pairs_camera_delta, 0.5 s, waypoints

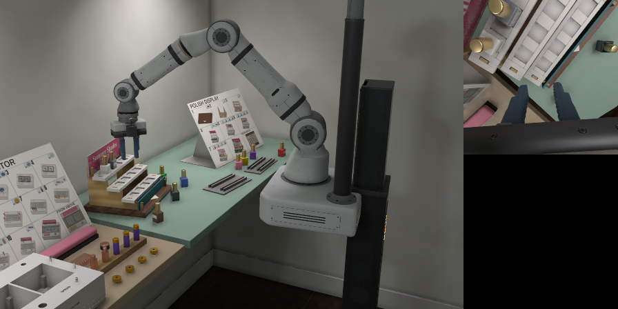R -347 2 1921, -1 95 31, 89 -14 43, 34. Camera 807, 1 -95 -31

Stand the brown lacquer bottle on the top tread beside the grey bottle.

position x=+80 y=+79 z=-48 rotation rx=-0.4 ry=+54.1 rz=+17.9
